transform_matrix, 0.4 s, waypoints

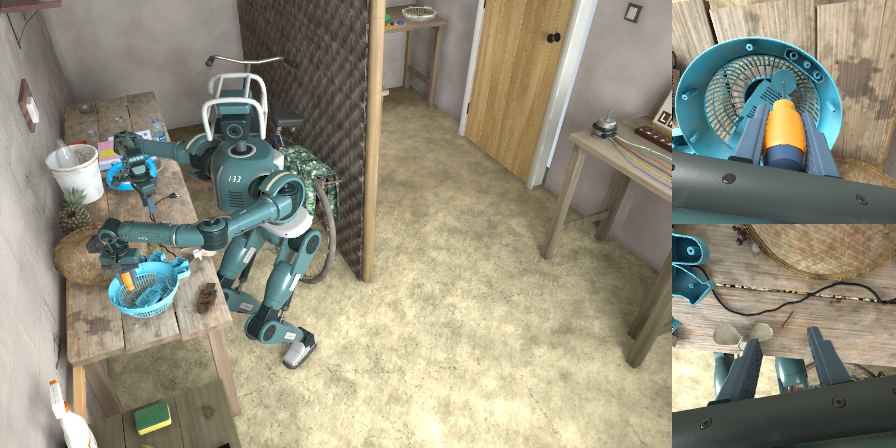R 314 -225 234, 0 0 -100, -13 -99 0, 46. L 557 8 182, 0 -1 -100, 70 -72 1, 30. Base. Camera 1021 1305 1349, -59 -52 -62, -65 76 -1
right matrix: 0.991 -0.134 0.002 0.314 -0.134 -0.991 0.001 -0.225 0.002 -0.001 -1.000 0.234; gripper: 0.046
left matrix: 0.717 0.697 0.004 0.557 0.697 -0.717 -0.013 0.008 -0.006 0.013 -1.000 0.182; gripper: 0.030
base: 0.000 0.000 0.000

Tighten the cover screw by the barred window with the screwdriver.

right matrix: 0.991 -0.134 0.001 0.314 -0.134 -0.991 0.001 -0.225 0.001 -0.001 -1.000 0.234
left matrix: 0.997 0.075 -0.002 0.556 0.075 -0.997 -0.015 0.007 -0.004 0.014 -1.000 0.173; gripper: 0.000
